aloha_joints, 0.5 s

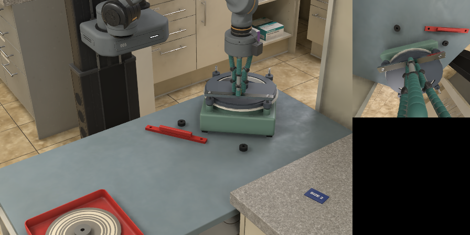R joints 17 -47 42 81 -19 68 24, 585 167 161, -1 0 -100, -23 -97 1, 17. Torso joints 805. Base. Camera 1741 -799 993, -72 45 -53, 55 84 -3
[0.300, -0.818, 0.732, 1.411, -0.324, 1.180, 0.424, 0.13, 0.805, 0.000, 0.000, 0.000]

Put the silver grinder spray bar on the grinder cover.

[0.301, -0.818, 0.736, 1.411, -0.322, 1.175, 0.429, 0.09, 0.805, 0.000, 0.000, 0.000]
